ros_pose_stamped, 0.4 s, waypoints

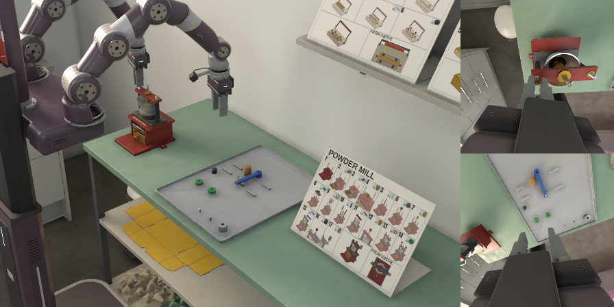R 505 -304 1143, 1 0 -100, -26 -97 -1, 44. L 489 178 1069, 0 0 -100, -26 -97 0, 14. Base. Camera -831 -1976 2276, 54 66 -52, 77 -64 0
right_pose: {position: {x: 0.5050, y: -0.3039, z: 1.1426}, orientation: {x: -0.991, y: 0.130, z: -0.005, w: 0.003}}
right_gripper: {position: 0.0441}
left_pose: {position: {x: 0.4888, y: 0.1776, z: 1.0690}, orientation: {x: -0.992, y: 0.129, z: 0.000, w: 0.001}}
left_gripper: {position: 0.0144}
base: {forward: 0.0000, left: 0.0000, turn_left: 0.000}

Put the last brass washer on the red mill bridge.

left_pose: {position: {x: 0.4892, y: 0.1779, z: 1.0656}, orientation: {x: -0.992, y: 0.129, z: 0.000, w: 0.001}}
left_gripper: {position: 0.0109}
base: {forward: 0.0000, left: 0.0002, turn_left: 0.000}
